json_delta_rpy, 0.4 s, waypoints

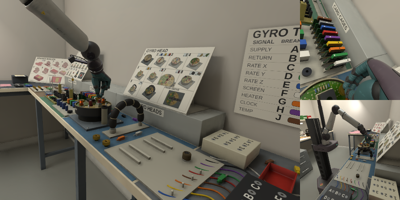R 597 158 907, 0 0 -100, 81 58 0, 0, tips 14 44 122, 23 51 123, 6 53 124, -10 41 58, -21 41 52. Base. Camera 165 -587 1081, 72 66 -21, 68 -73 7

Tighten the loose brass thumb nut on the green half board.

{"arm": {"position": {"x": -3.6, "y": 1.8, "z": -6.5}, "rotation": {"roll": -0.2, "pitch": 0.3, "yaw": -38.3}, "thumb": {"thumb_x": 1.3, "thumb_y": -1.2, "thumb_z": 0.9}, "index": {"index_x": 0.6, "index_y": 2.0, "index_z": 0.9}, "middle": {"middle_x": 0.1, "middle_y": 1.0, "middle_z": 0.5}, "ring": {"ring_x": -0.5, "ring_y": 1.1, "ring_z": -0.1}, "little": {"little_x": -0.1, "little_y": 0.3, "little_z": 1.0}}}
